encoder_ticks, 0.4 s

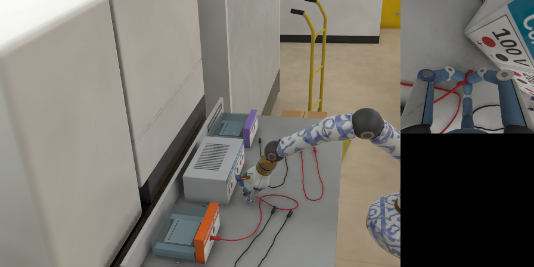R joints -40 43 -41 92 27 30 71, 667 67 24, 44 -15 -88, 14 -96 23, 8, tips 0 -14 132, 8 5 128, -11 7 132. Torso joints 509. Base. Camera 325 1571 1109, 28 -84 -47, -96 -28 -7
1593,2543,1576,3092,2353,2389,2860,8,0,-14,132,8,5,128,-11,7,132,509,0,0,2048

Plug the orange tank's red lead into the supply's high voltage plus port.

1581,2523,1555,3079,2337,2424,2871,0,0,-8,128,11,7,132,-4,-2,125,509,0,0,2048
